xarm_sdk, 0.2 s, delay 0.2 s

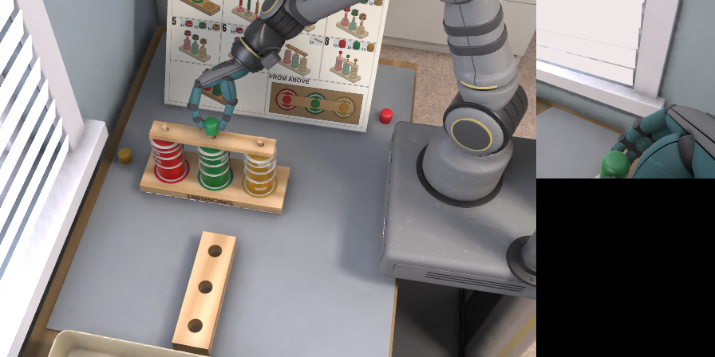R 493 20 953, -3 62 -79, 100 5 0, 20, tips 13 22 104, 20 55 105, 5 54 105. Base. Camera 296 720 1848, 8 -56 -83, -99 -16 2
arm.set_servo_cartesian([492.9, 19.6, 952.5, 180.0, -38.0, 92.8])
arm.set_gripper_position(207)
arm.move_thumb(13.1, 22.3, 103.8)
arm.move_index(20.1, 54.9, 105.1)
arm.move_middle(5.0, 54.2, 105.4)
base.move(0.0, 0.0, 0.0)

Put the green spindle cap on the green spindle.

arm.set_servo_cartesian([493.8, 19.1, 946.6, 179.1, -35.7, 93.3])
arm.set_gripper_position(52)
arm.move_thumb(13.9, 34.4, 100.3)
arm.move_index(18.7, 49.3, 103.2)
arm.move_middle(4.5, 46.8, 102.0)
base.move(0.1, 0.0, 0.0)
